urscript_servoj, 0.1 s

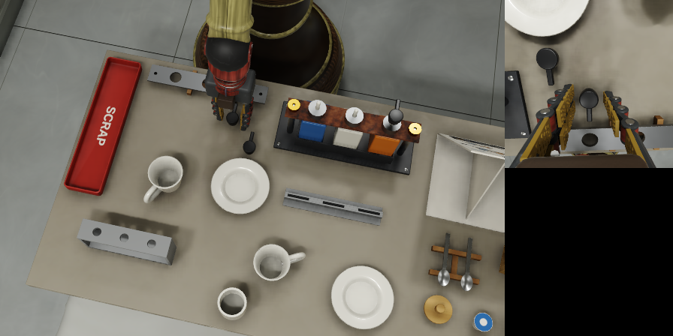R joints -25 30 33 92 0 25 3, 525 233 29, 0 0 -100, 38 -93 0, 43. Torso joints 255. Camera 965 582 1221, -29 -19 -94, -57 82 0
servoj([-0.4387, 0.5170, 0.5790, 1.6075, -0.0017, 0.4343, 0.0530])
rq_move(173)
set_torso([0.255])

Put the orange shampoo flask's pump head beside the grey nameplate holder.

servoj([-0.4388, 0.4990, 0.5730, 1.6168, -0.0016, 0.4488, 0.0530])
